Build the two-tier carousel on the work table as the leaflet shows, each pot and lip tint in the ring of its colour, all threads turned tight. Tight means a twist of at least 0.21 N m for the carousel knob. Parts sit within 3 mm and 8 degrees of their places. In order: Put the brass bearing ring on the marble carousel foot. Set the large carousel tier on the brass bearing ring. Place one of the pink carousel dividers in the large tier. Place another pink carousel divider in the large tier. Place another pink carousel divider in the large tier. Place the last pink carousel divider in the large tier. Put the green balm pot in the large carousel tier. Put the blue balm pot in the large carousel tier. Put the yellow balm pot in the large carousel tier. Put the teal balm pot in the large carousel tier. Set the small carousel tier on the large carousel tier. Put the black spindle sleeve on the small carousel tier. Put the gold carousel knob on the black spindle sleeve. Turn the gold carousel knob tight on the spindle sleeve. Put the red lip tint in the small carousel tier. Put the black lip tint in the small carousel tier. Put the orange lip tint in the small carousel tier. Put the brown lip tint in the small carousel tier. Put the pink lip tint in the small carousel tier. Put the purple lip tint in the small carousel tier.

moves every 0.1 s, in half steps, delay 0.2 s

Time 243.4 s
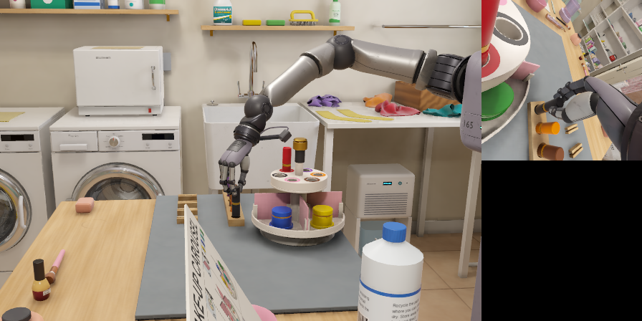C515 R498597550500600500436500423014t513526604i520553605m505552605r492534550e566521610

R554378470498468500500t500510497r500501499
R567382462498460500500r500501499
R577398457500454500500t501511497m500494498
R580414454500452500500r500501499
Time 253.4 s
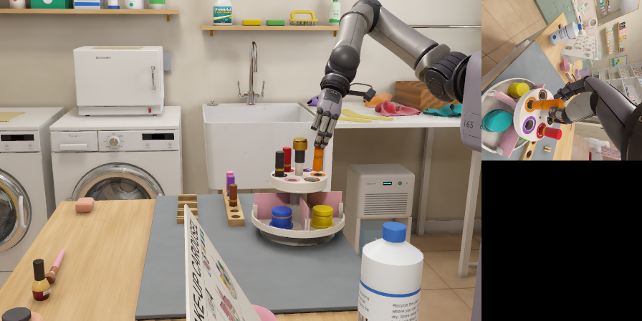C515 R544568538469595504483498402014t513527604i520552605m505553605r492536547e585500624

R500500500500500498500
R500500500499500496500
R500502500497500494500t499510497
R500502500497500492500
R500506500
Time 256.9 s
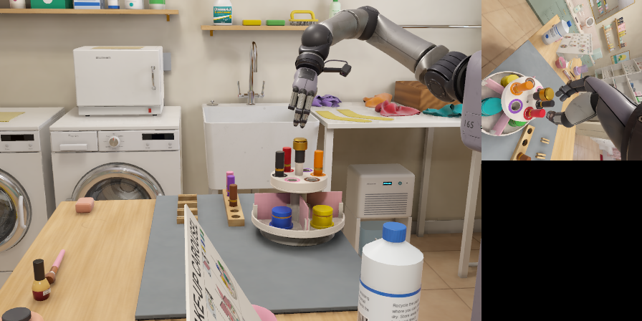C515 R527560549483598501482498402032t513517604i520561605m505561605r492534555e583508629

R407582560500500486500
R411586557500500486500
R413590555500500488500
R417592554500500488500
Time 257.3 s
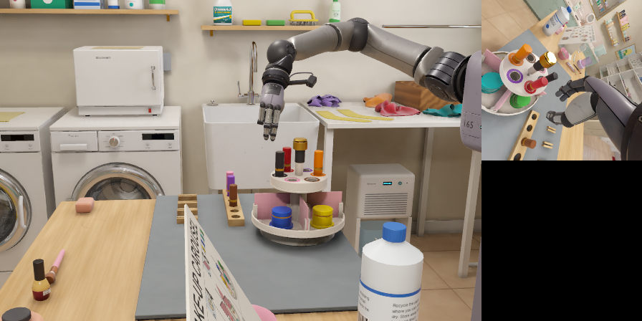C515 R514571558490600501483499402032t513517604i520561605m505561605r492534555e576516625

R424592549499500490500
R433586544499500490500
R452574531
R471558520
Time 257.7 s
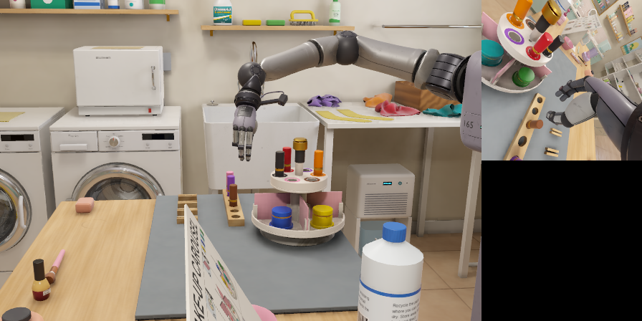C515 R500587567498600500483500401032t513517604i520561605m505561605r492534555e568526617

R487536510
hold
hold
hold
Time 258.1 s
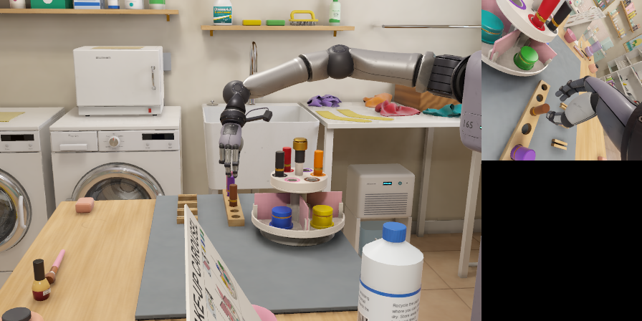C515 R496595570500600500483500401032t513517604i520561605m505561605r492534555e566531612

hold
R504512497
R504526499
R504540499t500504500i500498500m500498500
R502544500t500503500i500497500m500497500
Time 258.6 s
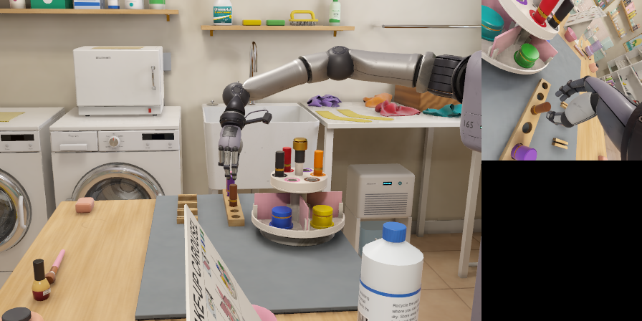C515 R496596570500600500483500402032t513517604i520561605m505561605r492534555e565532612

R502538498i500499500m500499500
R502530498t500506499i500496499m500497499r500500499
R504518497t500501500i500499500m500499500r500500501
Rt500504499i500497499m500497499r500500499
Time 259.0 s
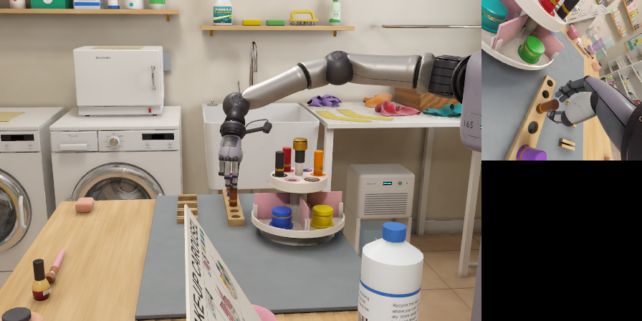C515 R496603570500600500483500402027t513520604i520559605m505559605r492534555e565535611

Rt500499501i500500501m500499501r500500501
Rt500502500i500499500m500499500r500500499
Rt500500501i500499501m500498501r500500501
Rt500504500i500495500m500495500
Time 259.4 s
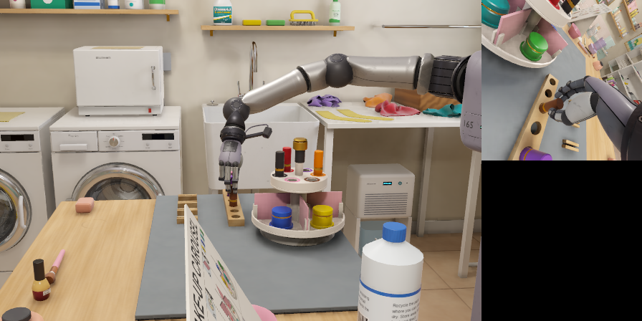C515 R496604570500600500483500401021t513523604i520557605m505557605r492534555e565536611

hold
Rt500504500i500494500m500495500
Rt500499500i500494500m500499500
Rt500503499i500498499m500498499r500500499
Rt500508497i499498498m500497498r500500498
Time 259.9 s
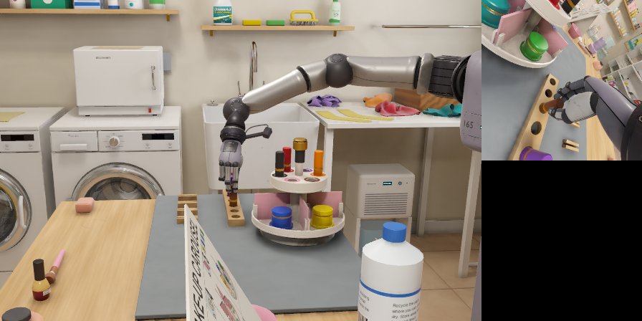C515 R496604570500600500483500402016t513525605i520552606m505553606r492534556e565536611

Rt501514496i499497498m500495498r500500497
Rt501512497
Ri499495499r500500498
R502490500t501509498m500495498r500500498
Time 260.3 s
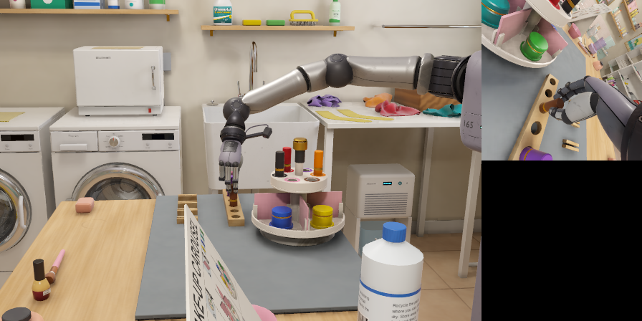C515 R496605570500600500483500402014t513526604i520552605m505552605r492534553e565536611

R502480500i499494498r500500498
R502466500
R501454496t501510497r500500498
R497440482e502482502
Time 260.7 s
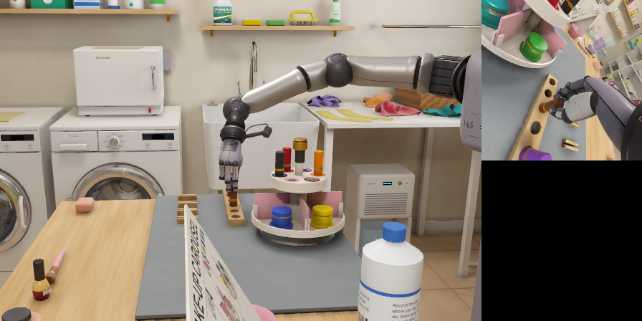C515 R496603570500600500483500402014t513526604i520552605m505552605r492534551e565535611

R493430465e496476486
R489424437i499495499r500501498
R486418413
R489418396
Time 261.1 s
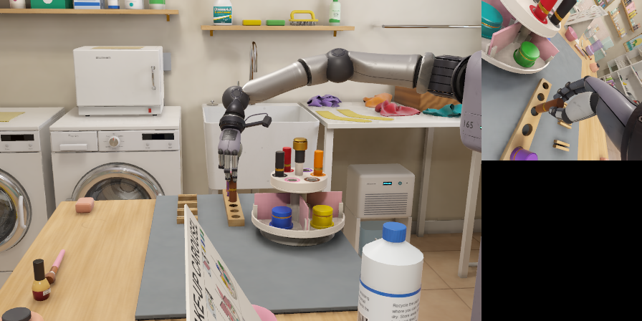C515 R495594567500600500483500402014t513526604i520552605m505552605r492534550e565531610

R496416387
R508418384498500500500i499495498r500501499
R518418384
R537420388
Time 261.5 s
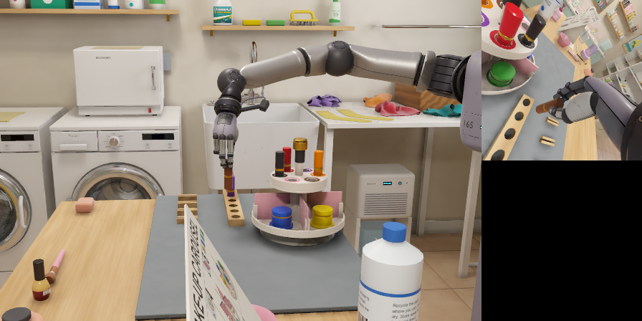C515 R493580549500600500483500402014t513526604i520552605m505552605r492535548e562525600

R556420395
R578424410498500500500
R597430426e526434527
R614442447
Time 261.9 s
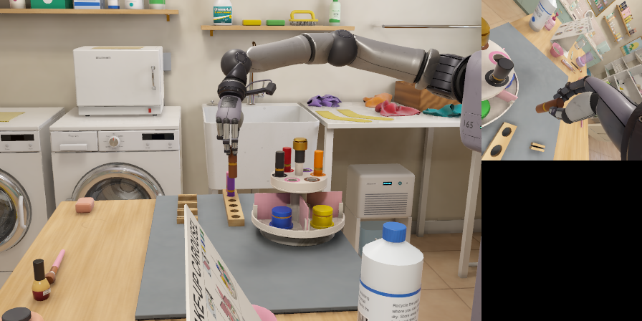C515 R500567532500600499483499402014t513526604i520552605m505552605r492536547e564516595

R628454466
R637472487
R640488502
R629514514
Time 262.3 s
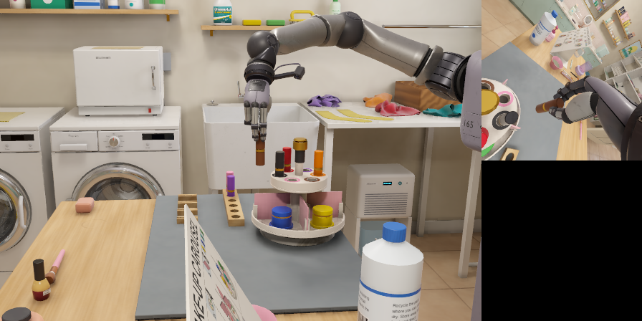C515 R516560525499600499482499402014t513526604i520552605m505552605r492536547e570506603

R610534521
R577548515
R546548510
R521536503
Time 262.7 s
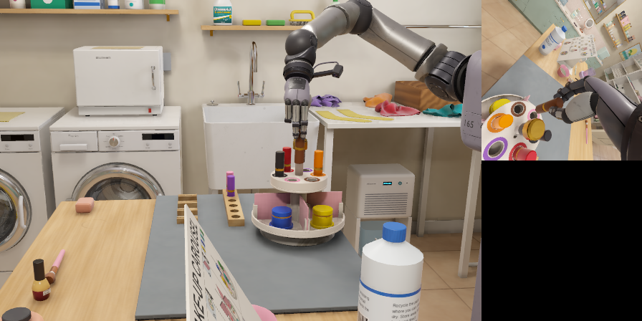C515 R535562527499600499482499402013t513526604i520552605m505552605r492536547e576500612

R508520501500500498500
hold
hold
hold
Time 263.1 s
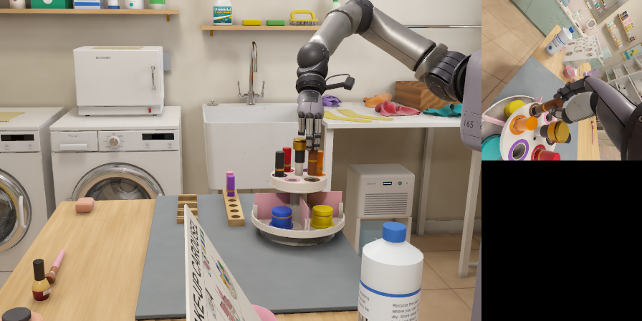C515 R539568528500600499482499402013t513526604i520552605m505552605r492536547e576501613

hold
R502500498
R500506500498500500500
R500510500
R500512500
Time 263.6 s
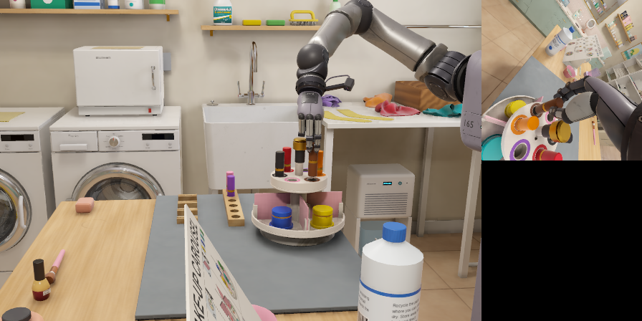C515 R539569528500600498482498402013t513526604i520552605m505552605r492536547e576501613

R502514500
R502514498
R502514500
R502514500
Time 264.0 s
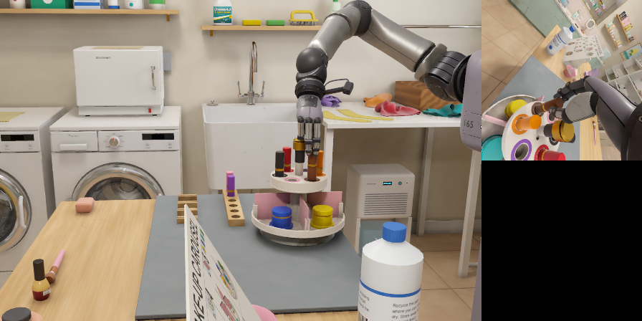C515 R538571528500600497482497402013t513526604i520552605m505552605r492536547e576502613

R502514500
R502514498
R502514498
R504512497
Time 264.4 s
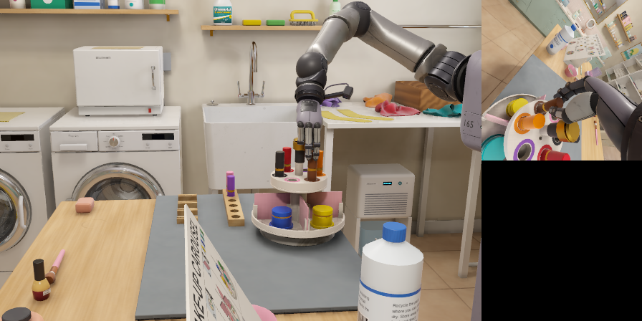C515 R538573529500600497482497402013t513526604i520552605m505552605r492536547e575503613

hold
hold
hold
R502500498
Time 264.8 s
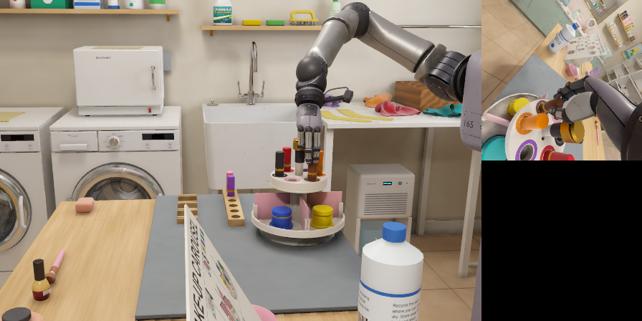C515 R539575529500600497482498402013t513526604i520552605m505552605r492536547e575503612

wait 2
Rt501506498i499496499m500498499
R502496498t500501500i500499500m500499500
Rt500499500i500501500m500501500
R502492498t500498500i500503500m500503500
R502480500t500497500i500504500m500504500e503502508
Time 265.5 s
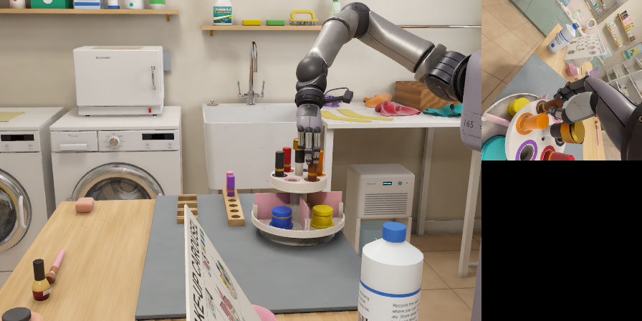C515 R539575528500600497482498402015t513525604i520553605m505552605r492536547e574503612

R502464500t500495500i500506500m500506500r500499501
R500438502500502500500m500505500r500499504
R495418509500504498500
R483412525499508496500t500497500i500503500m500503500r500499505
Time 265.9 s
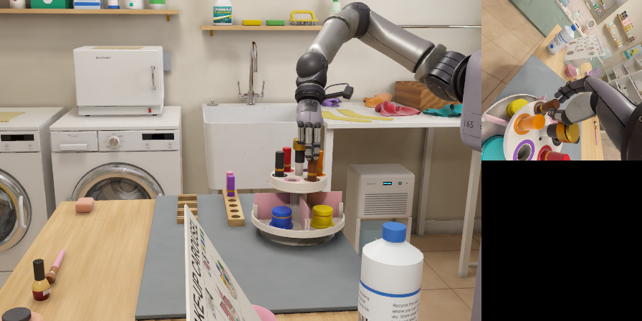C515 R538569529500600497482497402026t513520604i520559605m505559605r492535549e576503613

R470420547499514494500t500497500r500499504
R454446571499522490500m500502500r500499504
R442474591498530488500
R434500602498534486500
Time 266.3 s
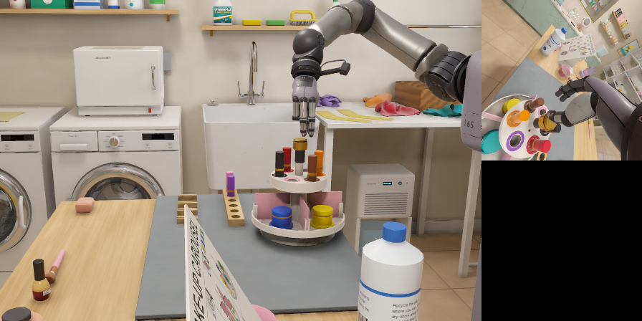C515 R534558535503600497476497403031t513518604i520562605m505561605r492534554e579501618

R430520607498534488500
R430536607496534488500
R432546607496534488500e503546538
R432554607496534488500
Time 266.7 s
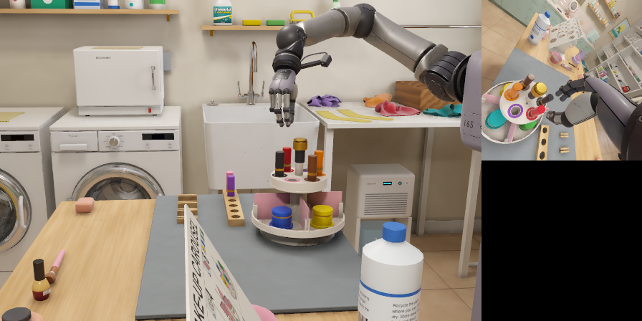C515 R523559551509599494458498409032t513517604i520562605m505561605r492534555e582505625

R434558604494532489500
R436564602494532489500
R435566600494532489500
R437568598495532491500
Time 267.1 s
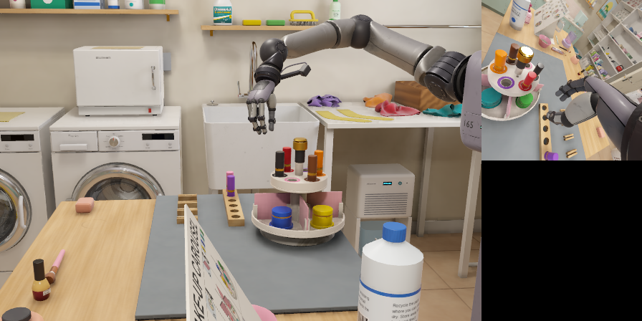C515 R513568568514598488442499418032t513517604i520562605m505561605r492534555e581513630

R437570598495532491500
R439572598493532493500
R441574595493530493500
R446574590493528493500
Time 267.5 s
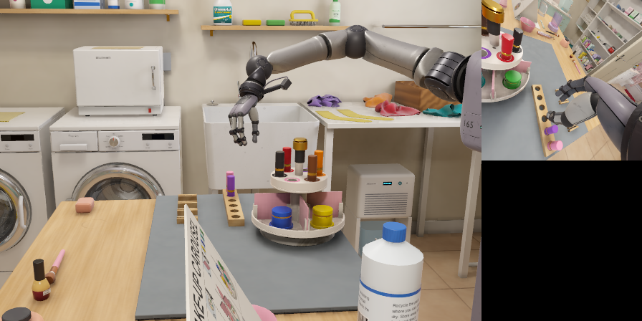C515 R501581586517597481427500431032t513517604i520562605m505561605r492534555e579520630

R453570579493524495500
R466560557495518497500
R479550535498512498500
R490532518
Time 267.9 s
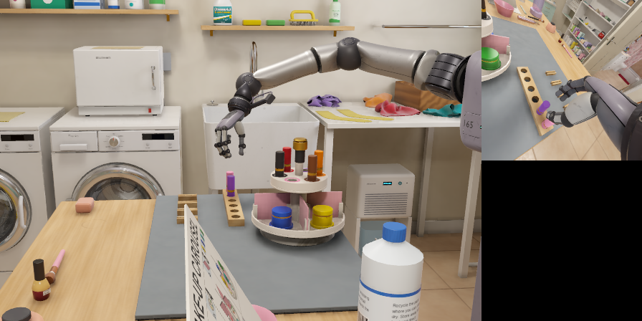C515 R494592598518595475419500441032t513517604i520562605m505561605r492534555e575528627

R497516507500504500500
hold
hold
hold
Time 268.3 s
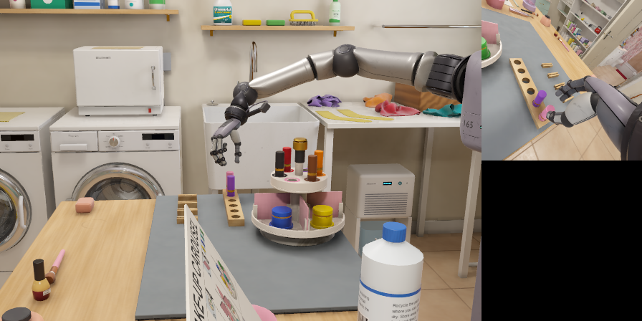C515 R493595599518595474418500443032t513517604i520562605m505561605r492534555e573531626

R504512497
R504526497t500501500i500499500
R504538497t500505500i499497500m500498500
R502542498t500503500i500496500m500497500
R502538498t500503500i500498500m500499500
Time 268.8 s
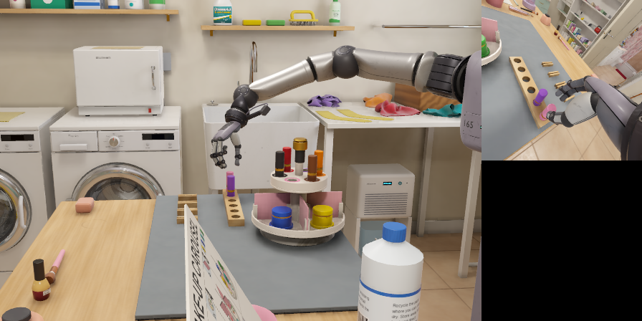C515 R493598599518595474418500443030t513518604i520561605m505561605r492534555e573532626

R502530498t500506499i500496499m500496499r500500499
R502518500t500501500i500499500m500499500r500501500
Rt500504499i500497499m500497499r500500499
Rt500499500i500500501m500501500r500500501
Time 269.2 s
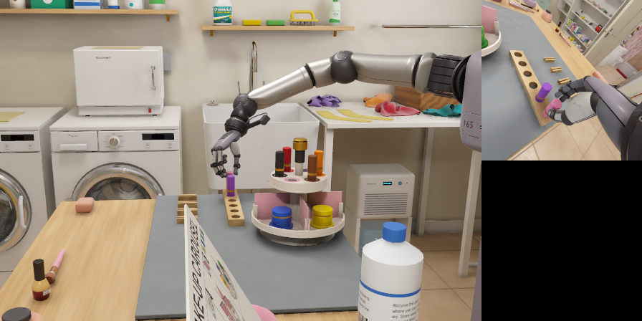C515 R493604599518595474418500443022t513523604i520557605m505558605r492534555e572535624

Rt500502500i500497500m500497500
Rt500502501i500496501m500497501
Ri500495500
Rt500503500i500495500m500496500
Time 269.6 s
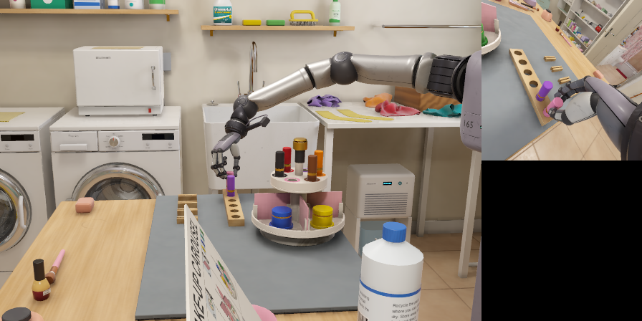C515 R493604599518595474418500443017t513525604i520554606m505555605r492534556e572536624

Rt500499500i500499500m500495500
Rm500495500
Rt500504499i499497499m500500499
Rt500510498i499495499m500499499r500500498
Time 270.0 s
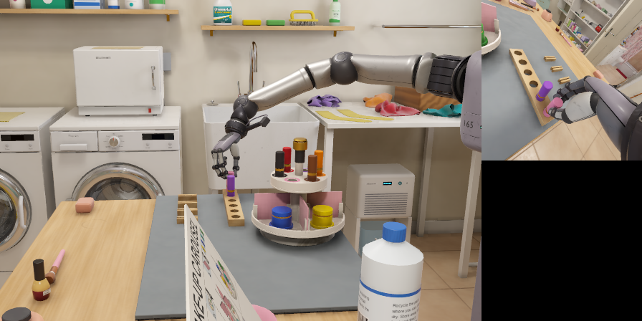C515 R493604599518595474418500443016t513523605i520552606m505552606r492534556e572536624

Rm500500499
R502490498t501509498i500495499m500498499r500500497
R502480498i499494498m500497499
R502466498t501508498r500500498
